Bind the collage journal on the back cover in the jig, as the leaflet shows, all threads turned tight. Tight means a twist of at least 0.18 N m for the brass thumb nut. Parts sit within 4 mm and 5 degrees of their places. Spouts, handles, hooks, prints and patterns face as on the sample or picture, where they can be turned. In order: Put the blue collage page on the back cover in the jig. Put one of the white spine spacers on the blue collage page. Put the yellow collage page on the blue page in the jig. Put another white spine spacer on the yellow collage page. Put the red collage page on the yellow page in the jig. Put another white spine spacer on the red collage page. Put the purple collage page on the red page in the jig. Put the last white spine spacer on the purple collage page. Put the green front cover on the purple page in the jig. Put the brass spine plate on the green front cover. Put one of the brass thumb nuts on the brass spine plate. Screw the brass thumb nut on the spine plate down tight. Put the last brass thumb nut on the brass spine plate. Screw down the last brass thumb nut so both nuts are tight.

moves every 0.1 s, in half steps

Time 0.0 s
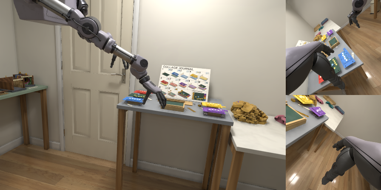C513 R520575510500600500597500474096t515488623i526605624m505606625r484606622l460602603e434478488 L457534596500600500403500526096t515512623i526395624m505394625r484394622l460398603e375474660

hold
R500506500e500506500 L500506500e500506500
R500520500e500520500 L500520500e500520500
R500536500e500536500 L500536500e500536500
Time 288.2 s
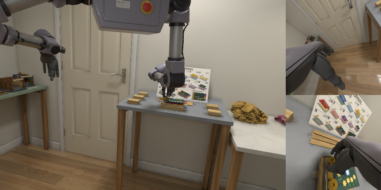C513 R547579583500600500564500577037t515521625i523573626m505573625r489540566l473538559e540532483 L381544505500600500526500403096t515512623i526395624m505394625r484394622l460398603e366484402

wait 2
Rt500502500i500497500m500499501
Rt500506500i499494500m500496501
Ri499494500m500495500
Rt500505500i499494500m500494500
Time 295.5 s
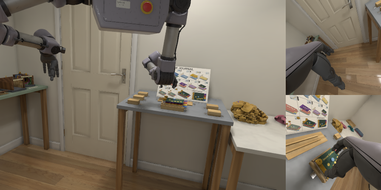C513 R546559576500600501599500512070t515505624i524589625m505589626r489540566l473538559e528531493 L381544505500600500526500403096t515512623i526395624m505394625r484394622l460398603e366484402

R496480466
R498490484
hold
hold
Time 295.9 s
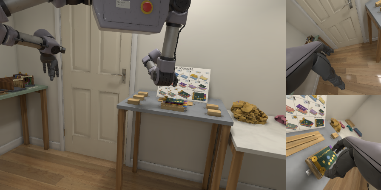C513 R546556571500600501599500512070t515505624i524589625m505589626r489540566l473538559e527532490 L381544505500600500526500403096t515512623i526395624m505394625r484394622l460398603e366484402

hold
R500500500
hold
hold
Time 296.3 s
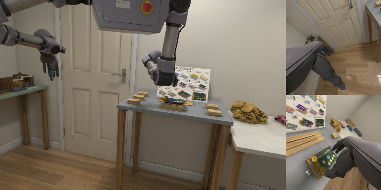C513 R546556571500600501599500512070t515505624i524589625m505589626r489540566l473538559e527532490 L381544505500600500526500403096t515512623i526395624m505394625r484394622l460398603e366484402

hold
hold
hold
hold
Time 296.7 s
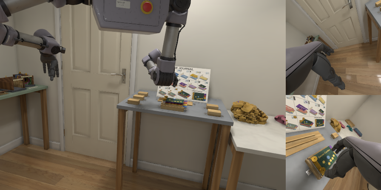C513 R546556571500600501599500512070t515505624i524589625m505589626r489540566l473538559e527532490 L381544505500600500526500403096t515512623i526395624m505394625r484394622l460398603e366484402

done
